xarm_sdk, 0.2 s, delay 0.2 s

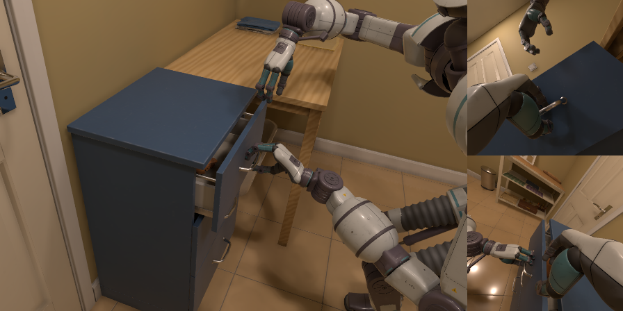R 572 -191 283, 0 -1 -100, 49 87 -1, 52, tips 21 22 153, 30 94 154, 6 94 154. L 600 -92 74, 87 -19 -46, -45 10 -89, 29, tips 21 -33 153, 30 -82 154, 6 -82 154. Base. Camera 587 892 759, 7 -82 -56, -98 -15 10
right.set_servo_cartesian([572.1, -190.9, 282.6, -179.7, 0.2, 150.8])
right.set_gripper_position(369)
right.move_thumb(21.3, 22.1, 153.0)
right.move_index(29.7, 93.9, 154.4)
right.move_middle(5.8, 94.4, 154.3)
left.set_servo_cartesian([600.4, -91.7, 74.0, -117.3, 0.3, -102.6])
left.set_gripper_position(206)
left.move_thumb(21.4, -33.0, 153.4)
left.move_index(29.6, -82.2, 154.2)
left.move_middle(5.7, -82.1, 154.0)
base.move(0.0, 0.0, 0.0)

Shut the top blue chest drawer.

right.set_servo_cartesian([572.4, -190.8, 282.5, -179.7, 0.2, 150.8])
right.set_gripper_position(367)
right.move_thumb(21.2, 22.1, 153.0)
right.move_index(29.7, 93.8, 154.4)
right.move_middle(5.7, 95.0, 153.9)
left.set_servo_cartesian([647.2, -97.3, 74.1, -117.5, 0.2, -102.5])
left.set_gripper_position(248)
left.move_thumb(21.5, -33.4, 153.3)
left.move_index(30.7, -88.4, 155.2)
left.move_middle(5.7, -88.2, 156.0)
base.move(-0.1, 0.0, 0.0)
